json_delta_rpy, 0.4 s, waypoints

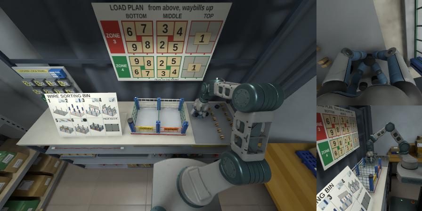R 507 -125 885, 0 0 -100, 91 42 0, 29, tips 0 -23 157, 24 0 157, 0 25 157, -24 0 157. Base. Camera 18 165 1552, 65 2 -76, 2 -100 0

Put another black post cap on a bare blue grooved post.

{"arm": {"position": {"x": -2.4, "y": 4.0, "z": 68.4}, "grip": 0.08, "thumb": {"thumb_x": 0.0, "thumb_y": 11.2, "thumb_z": -5.5}, "index": {"index_x": -16.5, "index_y": 0.0, "index_z": -7.4}, "middle": {"middle_x": 0.0, "middle_y": -17.4, "middle_z": -8.3}, "ring": {"ring_x": 18.2, "ring_y": 0.0, "ring_z": -8.5}}}
